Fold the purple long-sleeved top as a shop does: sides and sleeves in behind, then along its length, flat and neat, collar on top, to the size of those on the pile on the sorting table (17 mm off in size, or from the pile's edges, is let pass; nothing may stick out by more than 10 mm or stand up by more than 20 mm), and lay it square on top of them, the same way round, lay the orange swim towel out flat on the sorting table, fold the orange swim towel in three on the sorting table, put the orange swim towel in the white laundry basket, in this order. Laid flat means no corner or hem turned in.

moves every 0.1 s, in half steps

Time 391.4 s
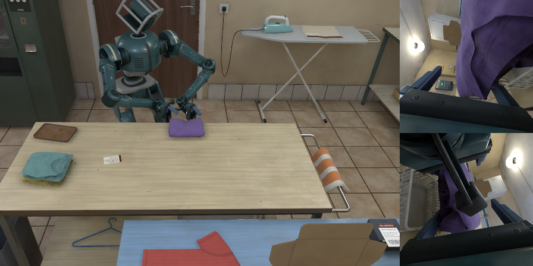C536 R476798671567508426500401489110e385760671 L508799672549509413500599510110e521757771

R503518488501510502500 L499516487501510502500
R500508489501510502500 L496506491501512502500
R499500487500510500500 L493502490501516502500
R500502485501512502500e512500503 L491502484501522502500
R499502483501512502500e514496502 L488502483502524504500
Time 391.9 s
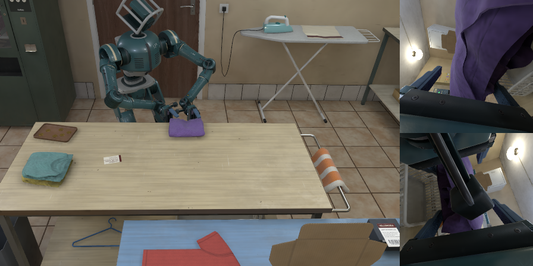C536 R476801668560509420501401489110e388762673 L507801668537510408500599511110e522756772

R499502483501512502500e511502504 L488502483502524504500
R499502483501514502500e509506505 L489500485501524502500
R499504483501514502500e511506506 L489500485501524502500
R500502485501510502500 L491500489501520502500
R500502489501508502500 L494500492501514502500
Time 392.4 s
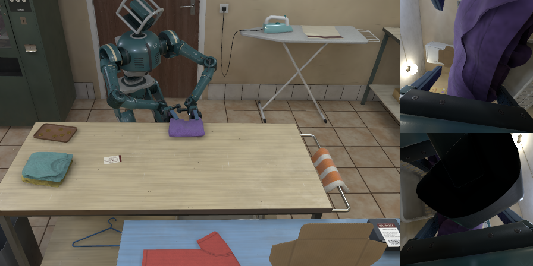C536 R476801663550511414501401488110e391763674 L504801665517512402500599512110e523754774

L498500495
R500500500 L499500498
hold
hold
hold
R500490500 L500492500
